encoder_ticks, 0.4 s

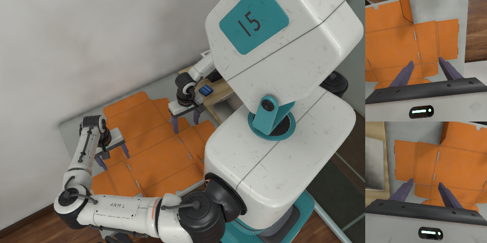R joints 90 22 -118 95 -92 60 -91, 437 -81 821, 0 4 -100, 26 97 4, 86. L joints 74 38 -92 79 83 -75 27, 517 226 822, -3 -4 -100, 25 97 -5, 85. Torso joints 403. Base. Camera -67 376 1847, 43 -37 -82, -70 -71 -4
3076,2297,706,3133,1002,2732,1010,86,2892,2483,998,2946,2989,1191,2355,85,403,0,0,2048

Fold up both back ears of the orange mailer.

2989,2268,709,2931,1022,2697,852,86,2840,2320,1015,2635,2989,1240,2209,85,403,0,0,2048
